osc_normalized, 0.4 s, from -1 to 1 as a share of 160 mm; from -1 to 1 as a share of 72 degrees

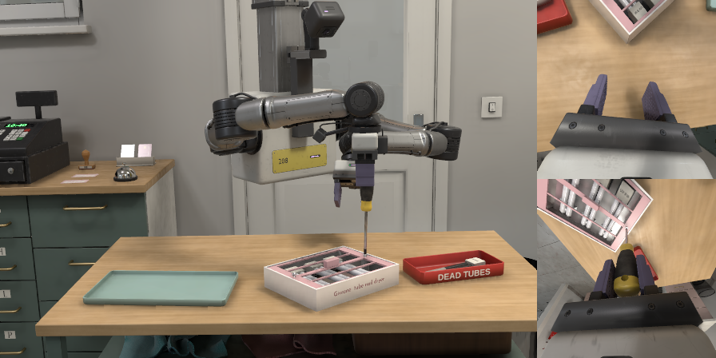R 653 -236 221, 0 0 -100, -74 67 0, 31. L 483 -132 126, 42 -49 -76, -76 -65 0, 56. Base. Camera 1675 -1148 496, -82 53 -19, 55 84 -3

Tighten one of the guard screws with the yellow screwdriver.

[0.002, -0.003, 0.043, 0.000, 0.000, 0.087, 0.54, 0.000, 0.000, 0.000, 0.000, 0.000, 0.000, -0.19, 0.000, 0.000, 0.000]
